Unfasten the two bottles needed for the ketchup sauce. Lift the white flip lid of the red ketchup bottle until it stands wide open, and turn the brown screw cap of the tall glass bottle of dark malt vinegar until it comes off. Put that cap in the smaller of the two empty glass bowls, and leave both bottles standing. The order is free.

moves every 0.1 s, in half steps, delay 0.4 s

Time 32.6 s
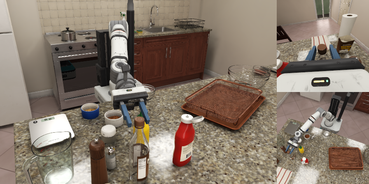C525 R504590385525534410404500473046e478547528

R497500499500560500500
R497498499500560500500
R497498499501558502500
R497500499499558503500
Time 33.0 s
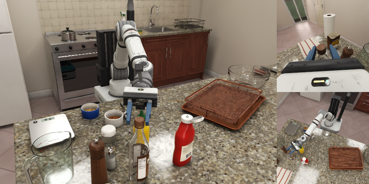C525 R502590385486534407401500515046e488547529

R500500500498550501500
R503500501498538501500
R498498501498524501500
R498500501
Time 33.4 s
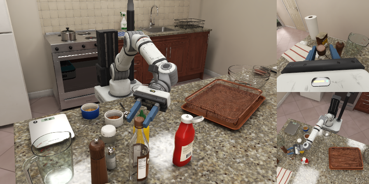C525 R501590385449535422416499554046e498558521

hold
hold
R502500499500500500460
R502500499500500500460
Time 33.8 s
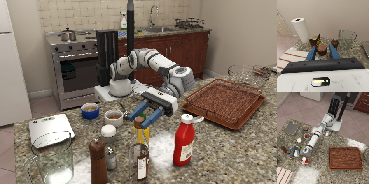C525 R501590385431534436432500573046e507577510

R500498500500500500460
R498498501500500500460
R500500500500500500465
hold
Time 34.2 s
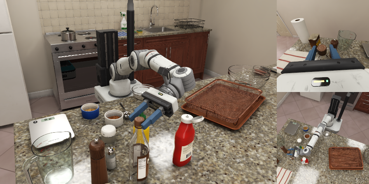C525 R501590386431534436432500573046e507578509

hold
R498508496500494500500
R500518496501486497500
R500522496501478497500
R501522493502468499500
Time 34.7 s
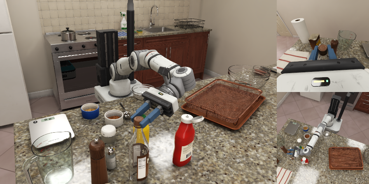C525 R502590386431534436432500573031e507579509

R501522493504464498500
R500522496503462496500
R502524495504462498500
R502524495504462498500
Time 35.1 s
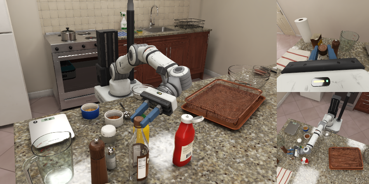C525 R502590385437533430425500567031e504571513

R502524495505462497500
R503524496505462497500
R505524496504462498500
R505524496505462497500
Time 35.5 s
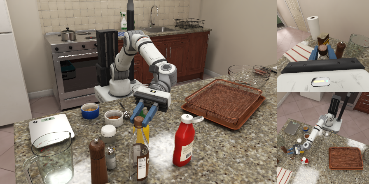C525 R503589385458533415410500544031e497557522

R505524496505462497500
R505524497504462498500
R505522497504462498500
R505524497505462497500
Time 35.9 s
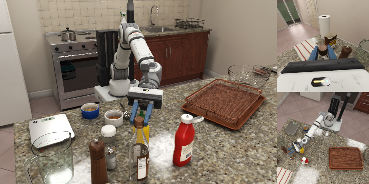C525 R503589384482533407402499518031e491550527

R506522499505460497500
R506522499504460498500
R506522499504462498500
R509522500504462498500
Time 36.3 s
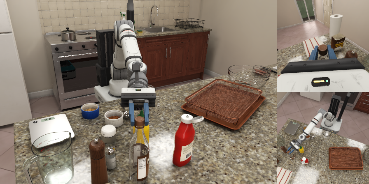C525 R504589384508533406400499491031e484547529

R508522498505460497500
R508522498506460499500
R508522498504460500500
R508520498504462498500
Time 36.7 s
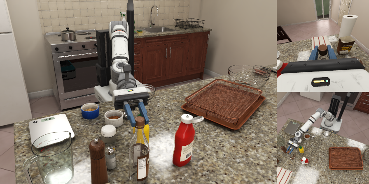C525 R505589384533533412406499465031e478548527

R508520498504462498500
R508520498504460500500
R509516500503460501500
R506512499503462501500
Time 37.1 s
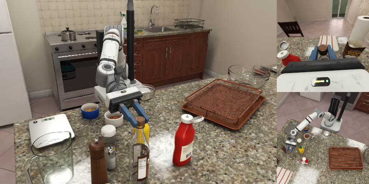C525 R506590385556534424420499440031e473553521

R504506500502466499500
R501498502501474497500
R501490502499484498500
R502482504
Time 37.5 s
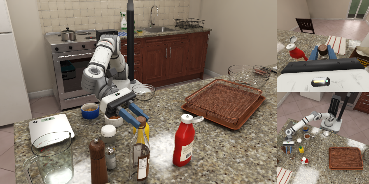C525 R507590385574534442439500421031e468563512

R501476502
R499474503
R500480500
R500486500
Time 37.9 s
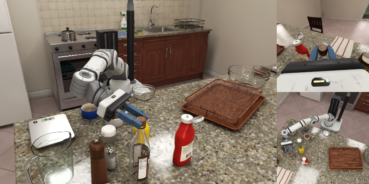C525 R507589386584533457455500411031e466578504

R500492500
hold
hold
hold
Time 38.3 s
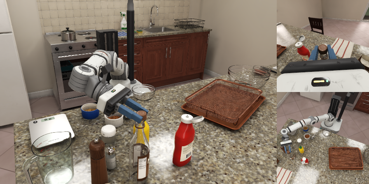C525 R507584386584533458455500411031e465579503

R500494520500496504500
R503488543500492509500
R508482574500486513500
R514486595500482518500
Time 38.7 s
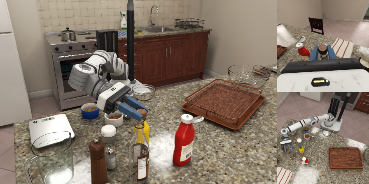C525 R507583386584533458455500411031e465580503

R522492607499482522500
R527498609500480524500
R529504608501480526500
R525508605501480526500
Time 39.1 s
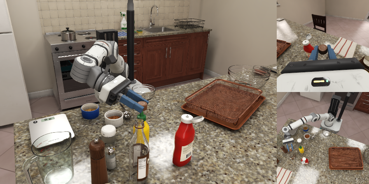C525 R508581397585539464462497408031e466568509

R521508610500480524500
R516512610499478522500
R512514609501478522500
R510516610500480520500
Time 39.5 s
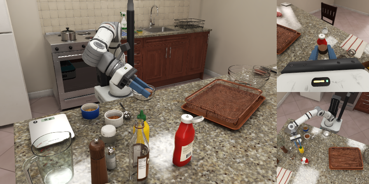C525 R514581420581553475476491403031e470548526

R507518609500480520500
R503520609500480518500
R499522606501478517500
R497522607501478517500
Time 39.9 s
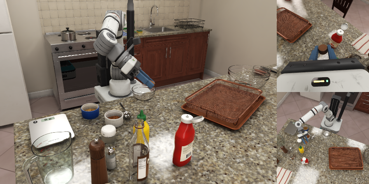C525 R517583443575565486492488401031e473536543

R495524606501480517500
R493526607502480514500
R490528606502480514500
R489530603502480514500
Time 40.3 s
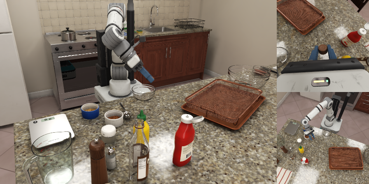C525 R517588466567574496509487401031e474529560

R490534602502480514500
R492538601502480514500
R496544599501480515500
R499550596501480515500
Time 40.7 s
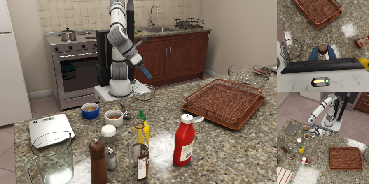C525 R516593489559581506524489403031e474524576

R499556591501482515500
R500558589501484515500
R499558587501484515500
R495556580500484513500
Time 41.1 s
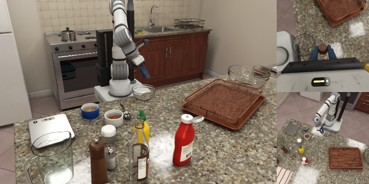C525 R515602511549586514539493408031e474523590

R493544561501486511500
R493528541499492507500
R496512520500496504500
R499504507
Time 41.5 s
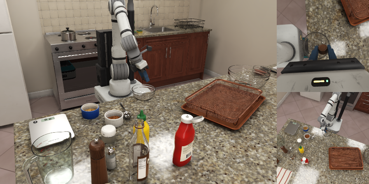C525 R515615530537591519550498414031e471523601

hold
hold
R500512500
R502528499
